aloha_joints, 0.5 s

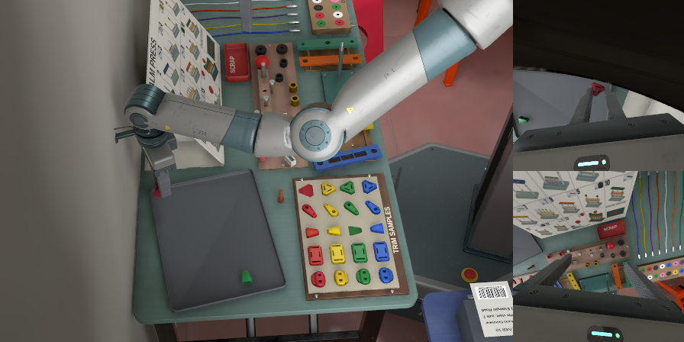R joints 90 4 -100 84 -89 80 -100, 596 85 977, 0 0 -100, 0 -100 0, 128. L joints 43 34 -22 57 39 -93 42, 679 512 787, 0 1 -100, 70 -71 0, 30. Torso joints 784. Camera 170 1288 2029, 21 -57 -80, -95 -32 -2
[0.747, 0.599, -0.392, 0.987, 0.687, -1.619, 0.726, 0.23, 1.573, 0.069, -1.742, 1.462, -1.551, 1.401, -1.750, 1.00, 0.784]

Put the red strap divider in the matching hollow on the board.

[0.450, 0.754, -0.349, 1.558, 0.829, -1.757, 0.704, 0.20, 1.574, 0.070, -1.741, 1.462, -1.551, 1.401, -1.750, 1.00, 0.783]
